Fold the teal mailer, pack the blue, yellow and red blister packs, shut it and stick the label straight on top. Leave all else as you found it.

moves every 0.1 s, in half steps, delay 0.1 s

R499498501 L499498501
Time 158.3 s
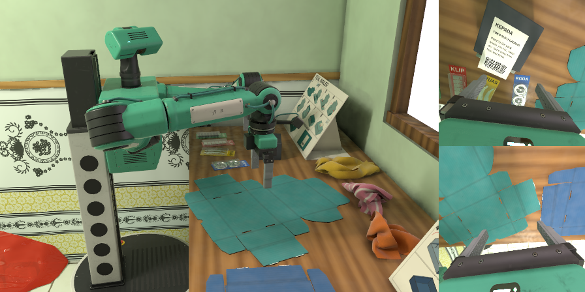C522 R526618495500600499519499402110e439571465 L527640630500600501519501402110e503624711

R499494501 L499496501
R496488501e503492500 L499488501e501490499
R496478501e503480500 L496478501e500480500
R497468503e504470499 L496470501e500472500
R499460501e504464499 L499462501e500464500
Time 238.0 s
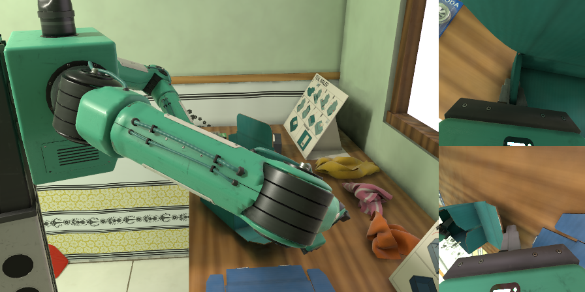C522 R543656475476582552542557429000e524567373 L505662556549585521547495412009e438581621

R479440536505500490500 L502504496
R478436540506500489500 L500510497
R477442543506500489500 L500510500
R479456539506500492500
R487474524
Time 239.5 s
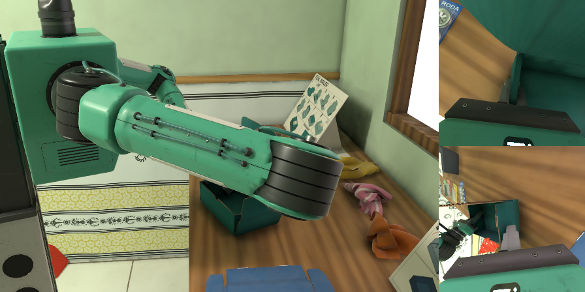C522 R532637495485581557548557433000e528559377 L506663556545586525546501411009e442581619

R479496533497502500536
R479500533490512498500
R482506533484520498540
R486526529487516495533
R492544524493508493500e514520544
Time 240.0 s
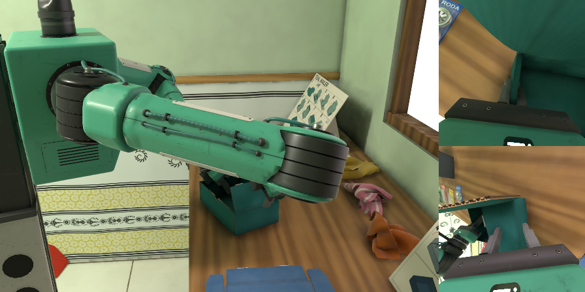C522 R528638503492585552542550424058e533559387 L505663556545586524547500412009e441581620

R492550521499504493500e509528536
R491548520500504492494e505534531 L499508501
R492542515486504483500
R495534513471504472500
R500526508467504468500
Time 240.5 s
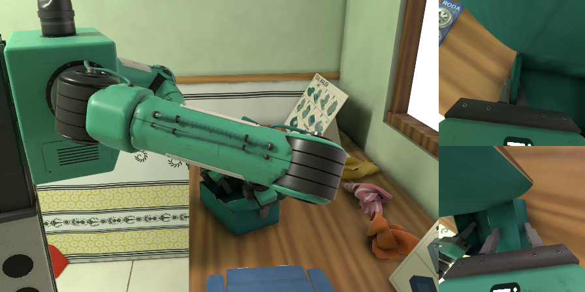C522 R526650509504589546543540419057e536566397 L505663556545586525547501412009e442581619

R503526506470504471492
R506530500475502477500
R506536503482500481490
R510536499483500485500
R510536499485500490490
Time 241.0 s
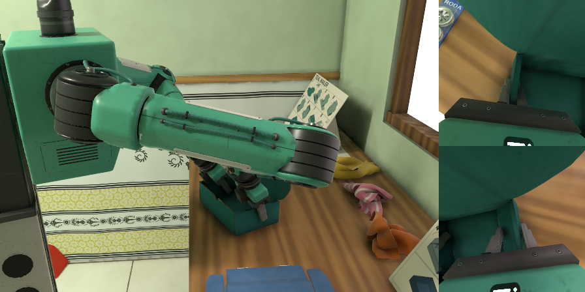C522 R528656509526593524547509412040e539568414 L505663556544586525548501412009e442581619

R511528495489500494485
R509518495493500498482
R503516486
R499518479496500498490
R495518480496500498490
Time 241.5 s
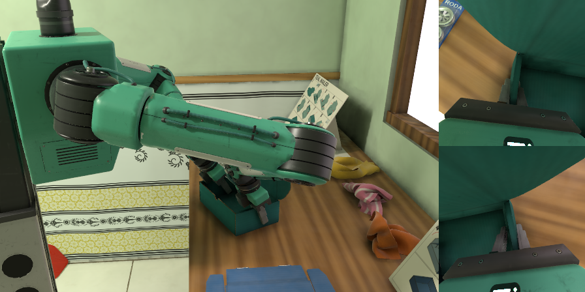C522 R530659508530594519547502412019e539569418 L505663556544586525548501412009e442581619

R493518487494500500491
hold
L503508500
hold
R493514496
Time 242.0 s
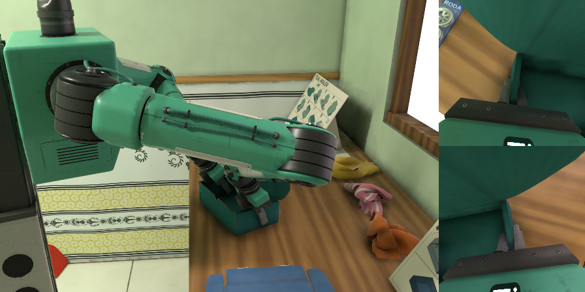C522 R530660506531593517548500412010e539569417 L505663556544586525547501412009e442581619

hold
hold
R494510497501500499496
R494510497503500494509
R496512496508500485500
R497510497513500476500
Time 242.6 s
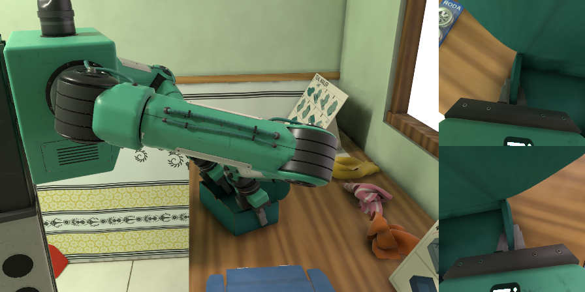C522 R530660506532593517548500412010e539570418 L505663556545586525547501412009e442581619

R494508497513502476500
R494512497511500479500
R494518497506500486500
R494524497
R494526497
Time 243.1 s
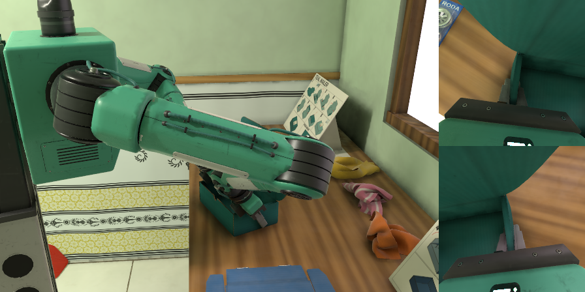C522 R530661506546585525547500412010e537574416 L505663556545586524546501411009e442581619

hold
hold
hold
hold
R494522497503500494510 L501506501504498493510
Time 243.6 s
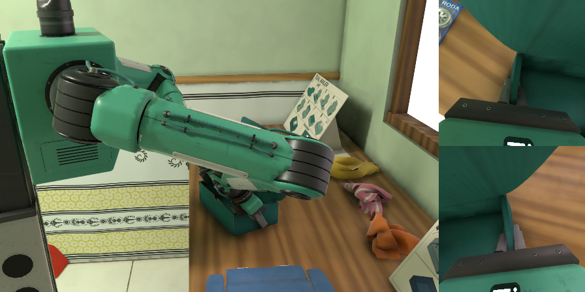C522 R530661506546585524547500412010e537574416 L505663556545586524546501411009e442581619

R497510497503500494508 L503502503504498493509
R502496496503500492512 L501496504504498493518
R502494496
R500496497
hold
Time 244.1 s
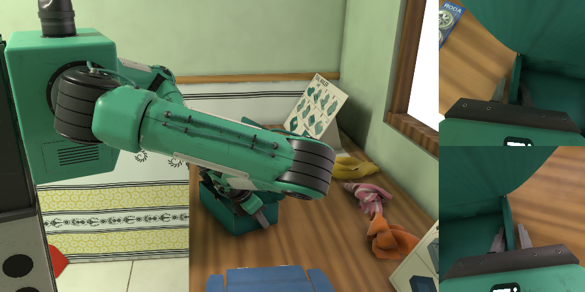C522 R530661506547585525547500412028e537574416 L505662556546585525547501412028e441581620

R497494497 L496494498
R481458488e506474492 L482460490e503482506
R468416478 L468422483501498499503e501466513
R470394465 L456400489500500500500e491454522
R487396449500500500500 L454402510499502501513e474446530
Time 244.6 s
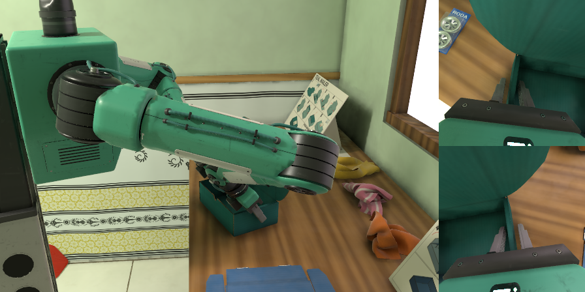C522 R527652503548584526547500412028e538569413 L502654555547584526547501412031e441577621

R530420427 L467434558497502508500e438442548
R569452413 L483472604495504515515e403438561
R576480415 L493496627492508518500e394440553
R560494430 L499506630491508520519
R532500459 L509516626489508524500
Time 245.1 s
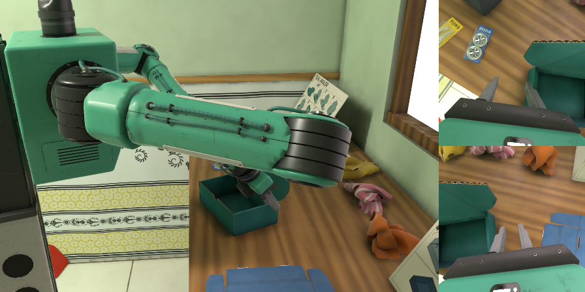C522 R536634485548584526547500412028e534554388 L495640573540589521543502410059e423562634

R510500485 L519524622488510531509
L533528617486514535500
L541530610485516536500
L543524586483514535500
L536514562486512529500e564502481
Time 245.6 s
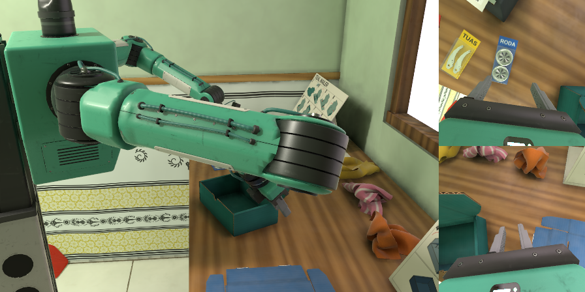C522 R540634479548584526547500412028e531553381 L502647605514599507533502406087e416556637

L520506530492508518500
L505500509
hold
hold
hold
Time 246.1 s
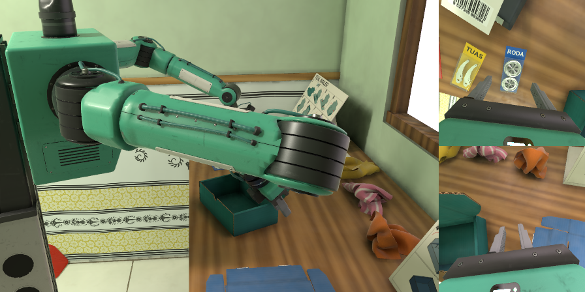C522 R540634479548584526547500412028e531553381 L508649614500600499527500404087e424556634

hold
L499498499
R499500499
L496496498
R500500497
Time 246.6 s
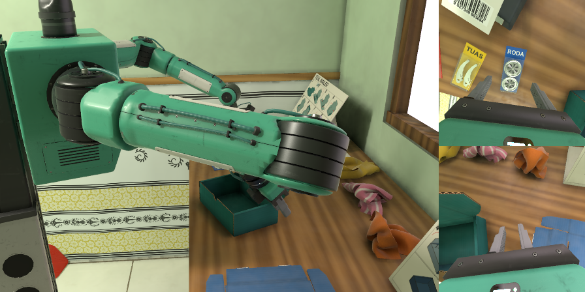C522 R540634479548584526547500412028e531553381 L508649614500600500527500404087e424556634

hold
hold
hold
L499520499500500500497
L500544500500500500493
L500558500
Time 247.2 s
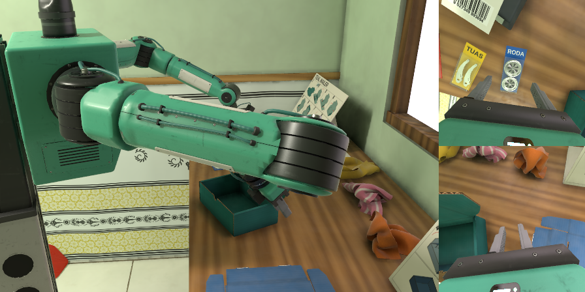C522 R540634479548584526547500412028e531553381 L508650614500600500527500404087e424557634

L500558500500500500497
L499550499
L499538499
L497520500
hold
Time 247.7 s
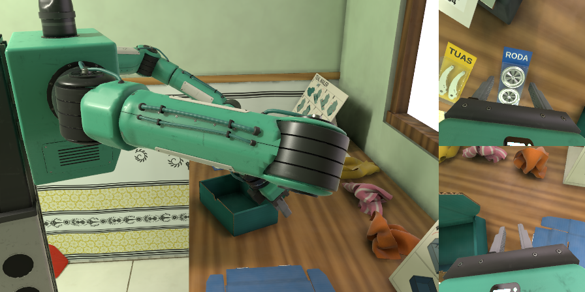C522 R541635479548584526547500412028e531553381 L508664614499600499527500404077e428564631

hold
L499498499501500499472
hold
hold
hold
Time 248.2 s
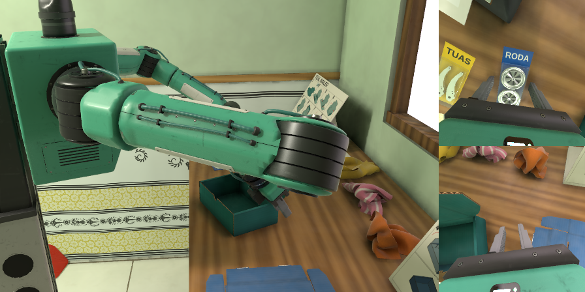C522 R541635479548584526547500412028e531553381 L508665614500600500527500404077e428565631

hold
hold
hold
hold
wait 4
L495456494500502500500e494474505
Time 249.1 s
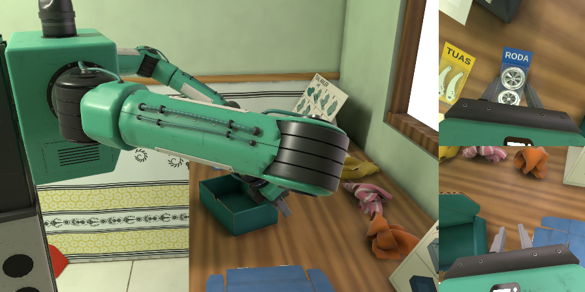C522 R541635479548584526547500412028e531553381 L508665614500600500527500404054e428565631

L485418484500508500500e480456514
R496498498 L458426452500526500500e467458517
L430460417499546501500
L425470400499552501500
L434462395500550500500
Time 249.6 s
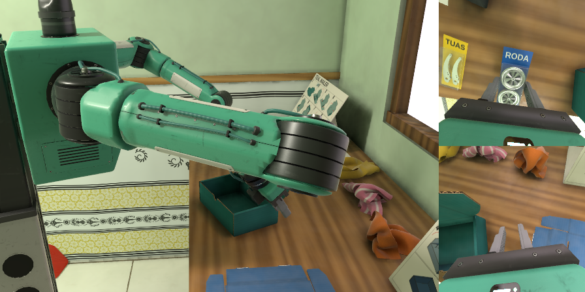C522 R540635479548584526547500412028e531553381 L497652602500600500504500400054e421557635

L444454391500550500500e501478501
L451450387500550503500
L465448382500548503500
L480448379500548500500
L499454377500550500500e587482467
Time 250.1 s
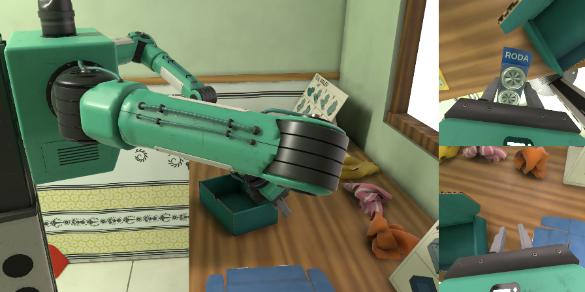C522 R540635479548584526547500412028e531553381 L485639572500600500459500409054e422552635

L516464377499550501500e605484454
L539478381499548501500e614494440
L557492386500544500500e618506424
L572510396500540500500e611518417
L582522409499538499500e594522419
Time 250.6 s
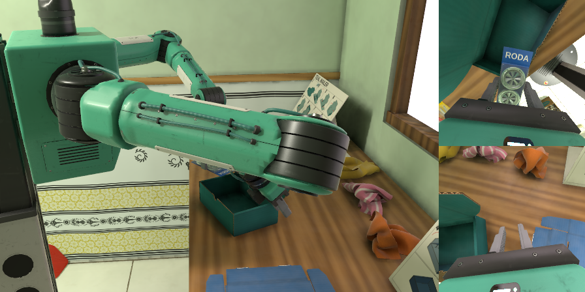C522 R540635479548584526547500412028e531553381 L494633540499600501424500435054e450550621

L580526427499532499500e576520426
L567526445499524499500
L538516470499512499500
L512504492
hold
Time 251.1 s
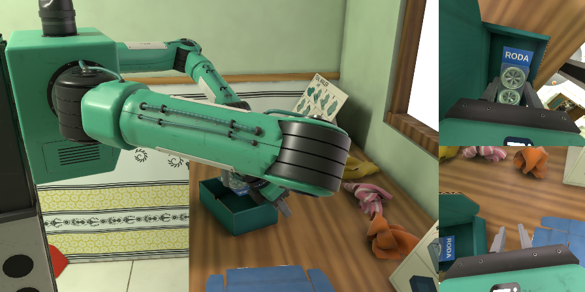C522 R541635479548584526547500412028e531553381 L511639525499600500412499453054e468555603

hold
hold
hold
hold
hold
L496500504
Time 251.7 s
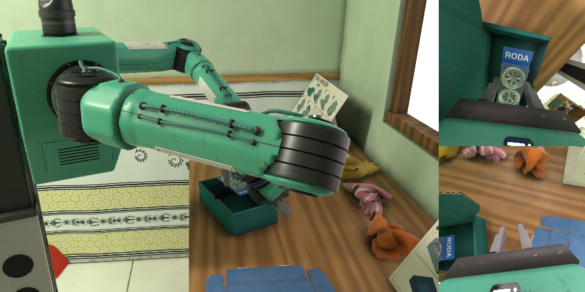C522 R540635479548584526547500412028e531553381 L511639525499600500412499453054e468555603

hold
L497498503
hold
hold
L497530500
L497562500
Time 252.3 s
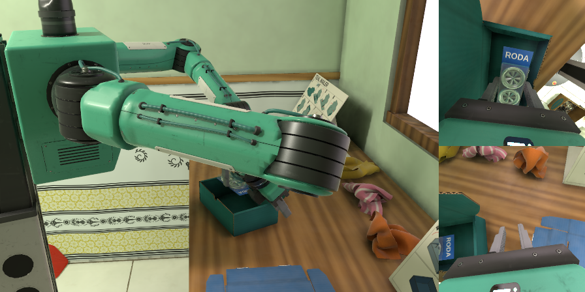C522 R540635479548584526547500412028e531553381 L511640526500600500412500453054e468555603

L497574500
L497570500e503536489
L496566501
L497558500
L497542500
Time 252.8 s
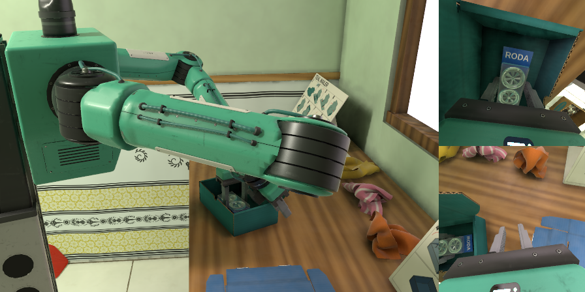C522 R540635479548584526547500412028e531553381 L510659526499600500412499453054e468565600

L499526501
L499510501
hold
hold
L499498501500500500500
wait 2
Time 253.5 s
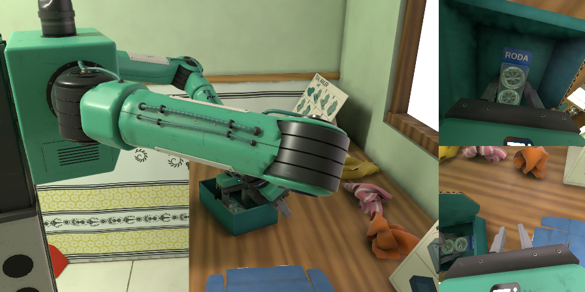C522 R540635479548584526547500412028e531553381 L510664525499600500412500453054e469569599

hold
L497498500500500500519
hold
hold
hold
hold
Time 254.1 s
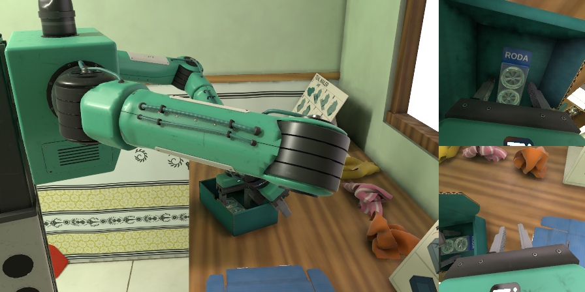C522 R540635479548584526547500412028e531553381 L510664525499600500412499453073e469569598

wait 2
L497470503
L497430503499500499500
L497398503
L493386504500500500503e495432521
L467406523500492500500e476438539
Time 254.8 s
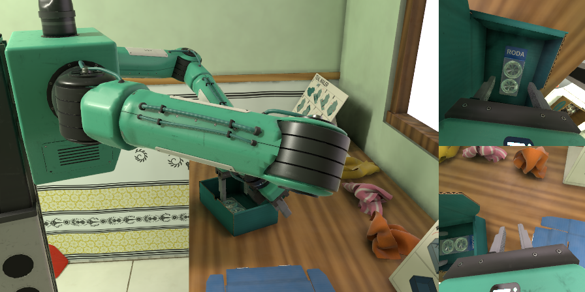C522 R540635479548584526547500412028e531553381 L510648526500600500412500453076e468563602

L431446549500482500500
L413478577500474500500
L417494595500470500504
L432500605500470503500e402490576
L450504613500470503500e399486568
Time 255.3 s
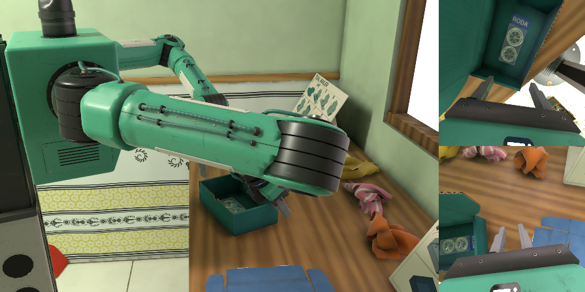C522 R540634479548584526547500412028e531553381 L493638544500600500423500436080e452553619

L468504618501470501500
L481506623501470501504
L493508624500472500500
L501508623500474500500e424498527
L506510623501474501500e437496521
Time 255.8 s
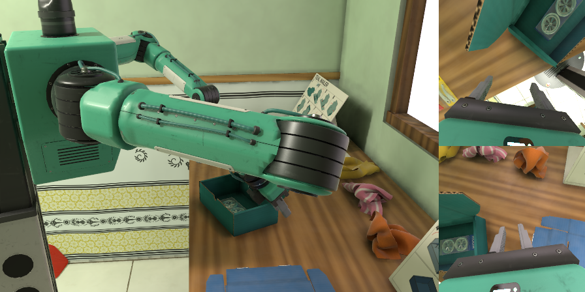C522 R540635479548584526547500412028e531553381 L487639576500600499443499418084e425551634

L512510623503474500503e454496513
L515510621501476499500e460498510
L515510621501476499500e470506506
L513514622500474500500e481506504
L512516621500476500500
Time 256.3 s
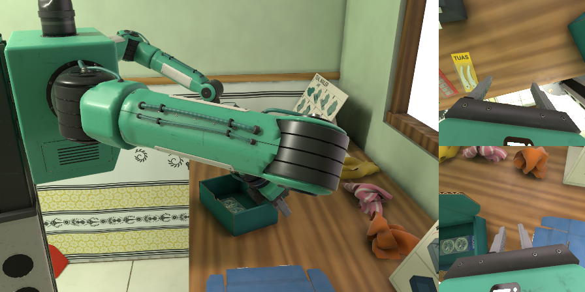C522 R540634479548584526547500412028e531553381 L491643609500600500464499407087e411551638

L509516621501476499500
L505516619503476500500
L500516605503478500500
L498514582501482499500e507510499
L498508551501488499500e511500498
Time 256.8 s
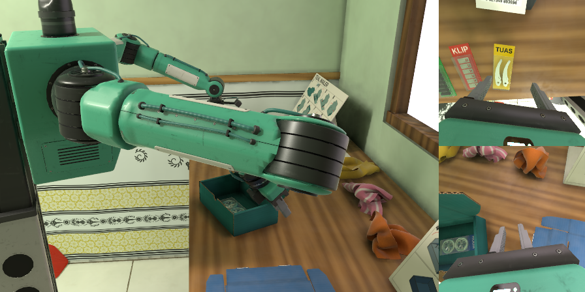C522 R540635479548584526547500412028e531553381 L493648640500600500485500401087e408554638

L499500520e509498497
Le507502499
hold
hold
hold
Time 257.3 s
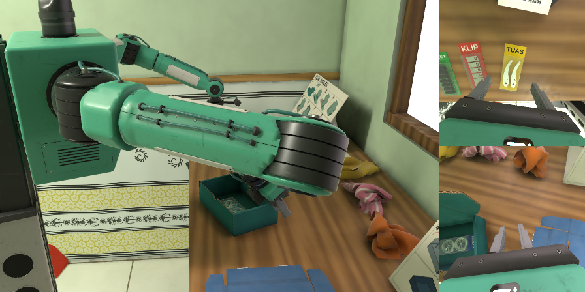C522 R540635479548584526547500412028e531554381 L494649645500600500489500401087e409554638

hold
hold
hold
L500496494
hold
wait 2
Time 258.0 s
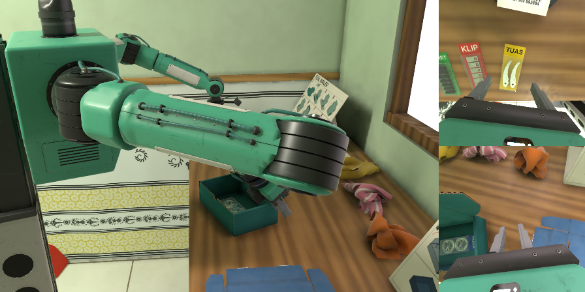C522 R540635479548584526547500412028e531553381 L494648644500600500489500401087e409554638

L501520499500500500497
L506544497500498500493
L507558499
L504558499500500500497
L501550499500500500500
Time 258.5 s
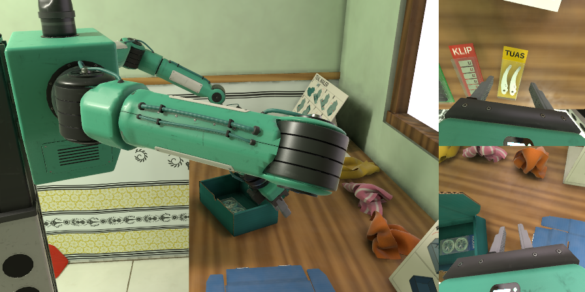C522 R540635479548584526547500412028e531553381 L495658644500600500490500401077e412558637

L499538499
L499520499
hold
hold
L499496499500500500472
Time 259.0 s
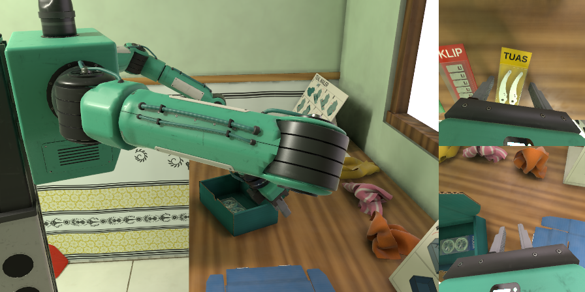C522 R540635479548584526547500412028e531553381 L495665644500600500490500401077e415563636

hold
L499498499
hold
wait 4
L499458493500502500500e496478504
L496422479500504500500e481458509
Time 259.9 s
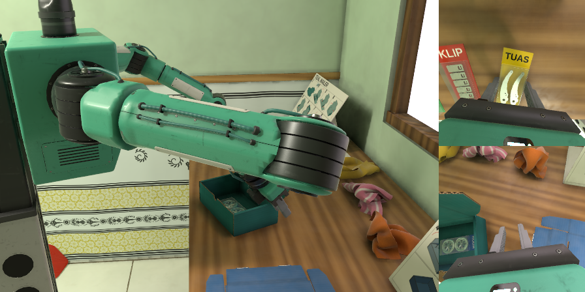C522 R540635479548584526547500412028e531553381 L495665644499600500490500401055e415563636

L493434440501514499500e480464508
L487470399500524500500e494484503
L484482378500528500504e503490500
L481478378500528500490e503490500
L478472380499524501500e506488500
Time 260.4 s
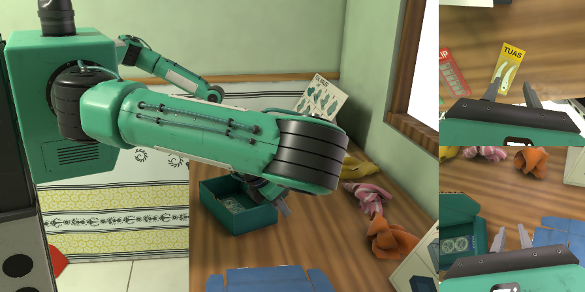C522 R540634479548584526547500412028e531553381 L493653626500600500474500403050e411555638

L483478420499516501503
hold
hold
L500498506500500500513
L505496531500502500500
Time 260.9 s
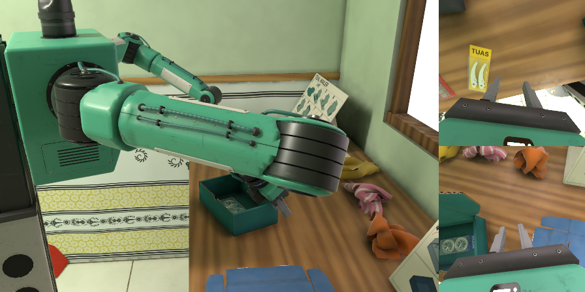C522 R540635479548584526547500412028e531554381 L490649609500600500463500407050e411553638

L511496561500504500516
L515496582500504500500
L516496592499504499509
L513496581499504499500
L510496560
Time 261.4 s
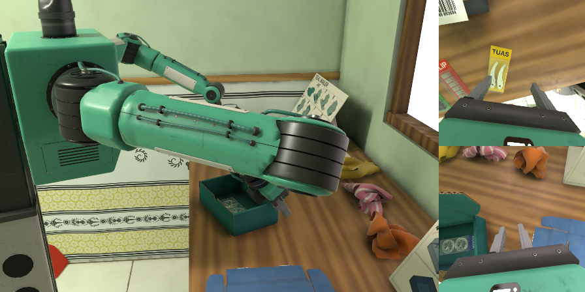C522 R540635479548584526547500412028e531554381 L493649626500600500460500408088e410554638

L506496530e514496498
hold
L499496499
hold
hold
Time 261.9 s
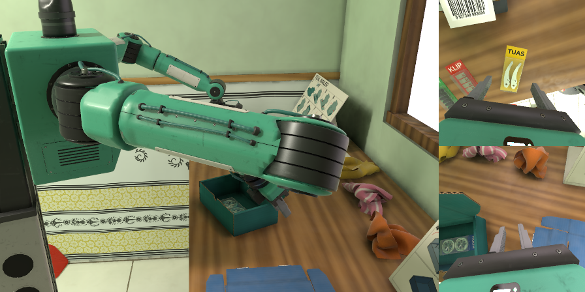C522 R540635479548584526547500412028e531553381 L495648634500600500459500409088e410553638

hold
L500520497500502500497
L502542496503504500493
L502558496
L502558496500502500497
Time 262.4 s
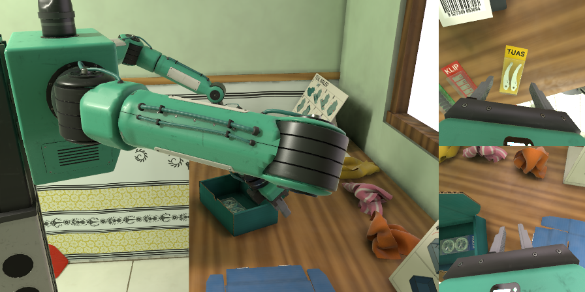C522 R540635479548584526547500412028e531553381 L495653634500600500458500409081e412555638

L500550497
L500538497
L499520499
hold
hold
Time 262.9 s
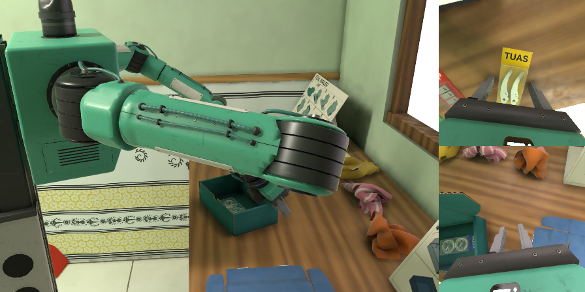C522 R540635479548584526547500412028e531553381 L496665634500600500457500410078e416561636

L499498499501500499469
hold
hold
hold
hold
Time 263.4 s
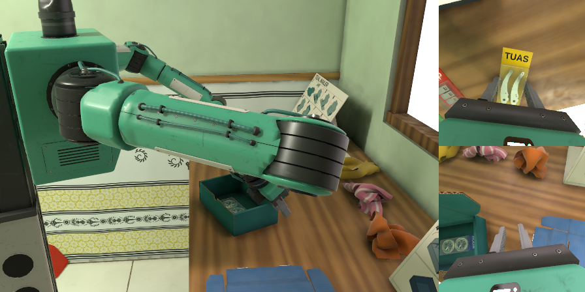C522 R540635479548584526547500412028e531553381 L496665634500600501457501410055e416561636

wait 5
L497498500
hold
hold
hold
L497454494e498476504
L493416481500502500500
L485418443500508500500
L475444403499514501500
